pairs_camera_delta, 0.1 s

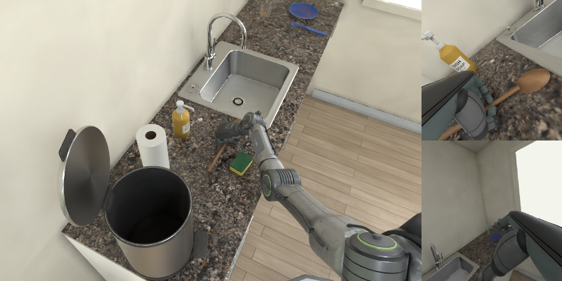R 860 -417 1057, -73 6 68, 19 -94 28, 114, tips 18 -13 147, 25 124 148, 5 125 149, -15 125 145, -33 123 122. L 72 7 1465, -3 61 79, 89 37 -25, 0, tips 21 -42 128, 22 -65 129, 7 -51 86, -12 -48 77, -25 -46 70. Camera 1164, 4 -60 -80

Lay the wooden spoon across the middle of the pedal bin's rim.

R: position x=+0 y=+0 z=+0 rotation rx=+0.1 ry=+0.0 rz=+0.0 | L: position x=+0 y=-2 z=-3 rotation rx=+0.1 ry=+0.0 rz=+0.0 grip=+1 thumb thumb_x=+1 thumb_y=-8 thumb_z=-4 index index_x=+1 index_y=+7 index_z=-4 middle middle_x=+0 middle_y=+0 middle_z=-4 ring ring_x=+0 ring_y=+0 ring_z=-4 little little_x=+1 little_y=-1 little_z=-3
